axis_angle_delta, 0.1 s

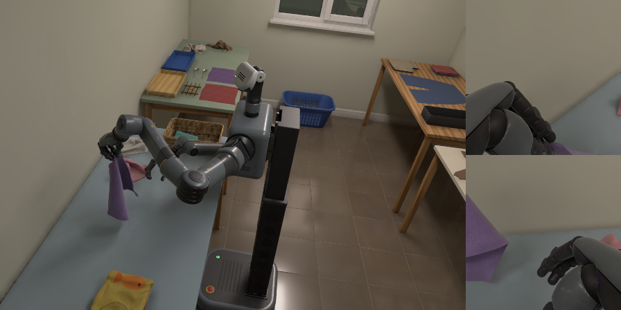R 472 31 927, -1 75 -66, 100 0 -1, 52, tips 17 12 124, 27 81 125, 6 81 124, -16 81 121. L 570 235 1187, -2 -18 -98, -100 10 0, 0, tips 14 -35 123, 24 -49 125, 6 -50 125, -13 -47 121. Base. Camera -18 1423 2098, 7 -82 -57, -98 -15 9

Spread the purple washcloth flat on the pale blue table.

right gripper: 5.2; thumb: -0.1 0.0 0.0; index: 0.0 0.0 0.0; middle: 0.0 0.0 0.0; ring: 0.0 0.0 0.0
left position: 0.0 0.0 0.0; gripper: 0.1; thumb: 0.7 -3.1 -1.4; index: -0.2 1.9 -0.9; middle: 0.0 0.9 -0.5; ring: -0.1 0.0 0.0
base: 0.0 0.0 0.0
